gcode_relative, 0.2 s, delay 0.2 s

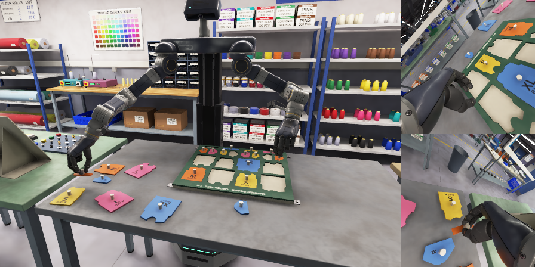R 679 -343 60, 1 0 -100, 81 -59 1, 4, tips 15 37 124, 24 56 126, 6 56 125, -10 40 61, -21 40 56. L 433 419 117, 0 0 -100, -94 34 0, 22, tips 15 -28 125, 24 -65 125, 6 -66 126, -10 -40 66, -22 -39 59. Base. Camera 1390 342 513, -91 -25 -33, -26 97 -1

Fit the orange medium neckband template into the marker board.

T1 G91 G1 X-31.7 Y28.9 Z1.0 A-0.1 B0.2 C12.1 S0.0
T1 M100 (thumb) 1.0 1.3 -0.8
T1 M100 (index) 0.5 -1.3 -0.6
T1 M100 (middle) 0.1 -0.3 -1.0
T1 M100 (ring) -0.5 0.9 -1.4
T1 M100 (little) -0.2 0.1 -1.1
T2 G91 G1 X0.0 Y0.0 Z0.0 A0.0 B0.0 C0.0 S21.8
